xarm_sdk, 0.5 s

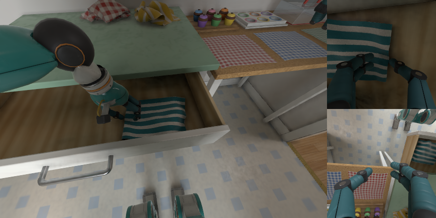R 383 -373 953, 0 9 -100, -17 98 8, 40, tips 0 -29 145, 12 28 147, -12 28 147. L 376 83 705, 0 -13 -99, 10 99 -13, 34, tips 0 26 146, 12 -25 146, -12 -25 146. Base. Head -9 57. Camera 177 -10 1030, 54 -8 -84, -15 -99 0
right.set_servo_cartesian([383.0, -372.6, 953.2, 175.1, 1.1, -170.2])
right.set_gripper_position(273)
right.move_thumb(0.0, -29.3, 145.3)
right.move_index(11.5, 28.3, 146.7)
right.move_middle(-11.5, 28.3, 146.7)
left.set_servo_cartesian([376.1, 82.6, 704.6, -172.3, 1.0, 174.6])
left.set_gripper_position(231)
left.move_thumb(0.0, 26.4, 145.7)
left.move_index(11.5, -24.9, 146.2)
left.move_middle(-11.5, -25.1, 146.4)
base.move(0.0, 0.0, 0.0)
head.move(-8.6, 57.2)

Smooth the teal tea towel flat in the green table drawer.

right.move_thumb(0.0, -29.4, 145.3)
right.move_index(11.5, 28.4, 146.7)
right.move_middle(-11.5, 28.4, 146.7)
left.set_servo_cartesian([376.2, 82.3, 698.3, -172.3, 1.1, 174.6])
left.set_gripper_position(232)
left.move_index(11.5, -25.7, 146.3)
left.move_middle(-11.5, -25.0, 146.5)
